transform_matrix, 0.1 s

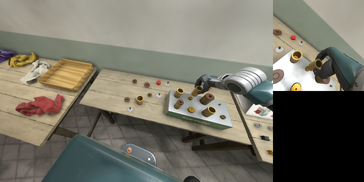R 539 -202 187, 0 1 -100, 98 20 0, 28, tips 15 26 124, 24 69 126, 7 69 125, -10 43 56, -22 42 51. Base. Camera 120 22 616, 53 21 -82, 36 -93 0
matrix: -0.205 0.979 0.003 0.539 0.979 0.205 0.011 -0.202 0.011 0.005 -1.000 0.187; gripper: 0.028; thumb: 0.015 0.026 0.124; index: 0.024 0.069 0.126; middle: 0.007 0.069 0.125; ring: -0.010 0.043 0.056; little: -0.022 0.042 0.051
base: 0.000 0.000 0.000

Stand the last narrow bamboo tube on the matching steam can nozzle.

matrix: -0.204 0.979 0.003 0.538 0.979 0.204 0.014 -0.202 0.013 0.006 -1.000 0.162; gripper: 0.013; thumb: 0.017 0.043 0.120; index: 0.022 0.059 0.123; middle: 0.006 0.060 0.122; ring: -0.010 0.043 0.055; little: -0.021 0.042 0.051
